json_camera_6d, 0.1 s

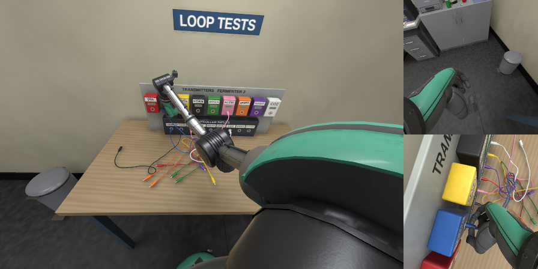R -190 -123 729, -61 18 77, 72 54 44, 0, tips 14 36 106, 18 57 109, 7 45 63, -10 43 56, -22 42 51. L -649 323 157, 5 40 92, 98 -18 2, 10, tips 17 -30 106, 18 -65 108, 6 -43 74, -10 -40 66, -22 -39 59. Base. Head -43 37. Camera 558, 5 -77 -64
{"right": {"position": [-0.190, -0.123, 0.729], "rotation": [0.338, -0.820, 0.462, 0.719, 0.542, 0.435], "gripper": 0.000, "thumb": [0.014, 0.036, 0.106], "index": [0.018, 0.057, 0.109], "middle": [0.007, 0.045, 0.063], "ring": [-0.010, 0.043, 0.056], "little": [-0.022, 0.042, 0.051]}, "left": {"position": [-0.649, 0.323, 0.157], "rotation": [-0.176, -0.898, 0.402, 0.983, -0.183, 0.022], "gripper": 0.010, "thumb": [0.017, -0.030, 0.106], "index": [0.018, -0.065, 0.108], "middle": [0.006, -0.043, 0.074], "ring": [-0.010, -0.040, 0.066], "little": [-0.022, -0.039, 0.059]}, "base": [0.000, 0.000, 0.000], "head": [-0.746, 0.643]}

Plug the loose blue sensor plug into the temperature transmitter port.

{"right": {"position": [-0.191, -0.127, 0.731], "rotation": [0.338, -0.823, 0.456, 0.717, 0.539, 0.442], "gripper": 0.000, "thumb": [0.019, 0.050, 0.097], "index": [0.022, 0.040, 0.097], "middle": [0.007, 0.045, 0.063], "ring": [-0.010, 0.044, 0.055], "little": [-0.021, 0.041, 0.051]}, "left": {"position": [-0.649, 0.322, 0.158], "rotation": [-0.177, -0.898, 0.404, 0.983, -0.183, 0.022], "gripper": 0.009, "thumb": [0.017, -0.030, 0.106], "index": [0.018, -0.064, 0.108], "middle": [0.006, -0.044, 0.074], "ring": [-0.010, -0.040, 0.066], "little": [-0.021, -0.040, 0.059]}, "base": [0.000, 0.000, 0.000], "head": [-0.744, 0.643]}
